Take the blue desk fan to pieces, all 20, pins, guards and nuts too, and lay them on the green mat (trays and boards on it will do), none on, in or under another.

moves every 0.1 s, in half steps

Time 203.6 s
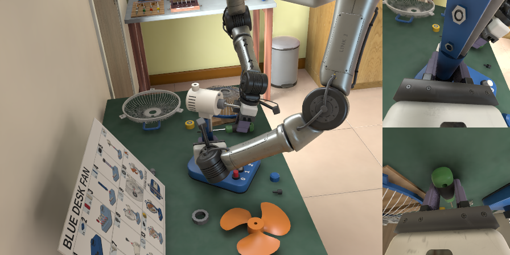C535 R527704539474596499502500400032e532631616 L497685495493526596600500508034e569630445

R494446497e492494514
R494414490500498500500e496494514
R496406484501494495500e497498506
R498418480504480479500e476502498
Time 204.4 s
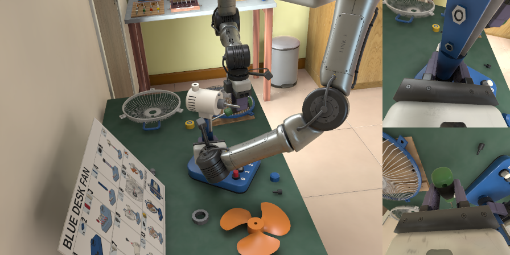C535 R526677535506600501531499405032e520632616 L497685495493526596600500508034e569630444

R496444486497460446500
R496446489491464448500
R496448489485466449500
R497456490472472451500
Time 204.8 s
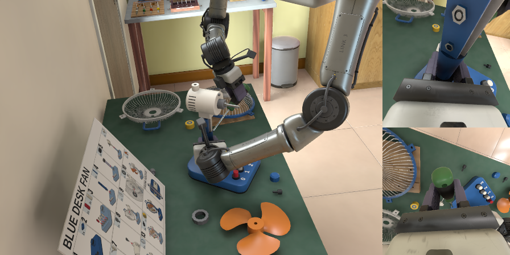C535 R525667532538593502549482415032e510633613 L497685495493526596600500508034e569630445

R496468493462478457500
R498484497450486469500
R499498498442494483500
R503510501437502495500
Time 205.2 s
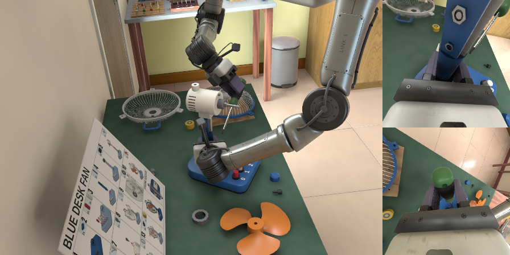C535 R524662531562575479551441438032e507628621 L497685495493526596600500508034e569630445

R504518500437506506500
R504520500441508513500e545464562
R504520500446508519500
R505520501461506516500
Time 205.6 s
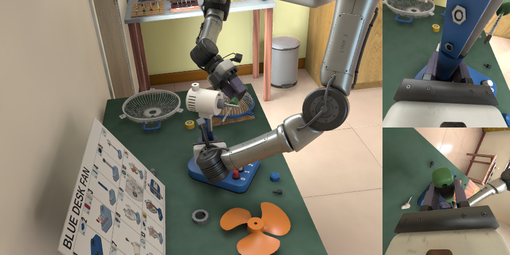C535 R525665531557565450553424462032e515620634 L497685495493526596600500508034e569630444

R506518503476504511500
R504512502
R504506502497502502500
hold
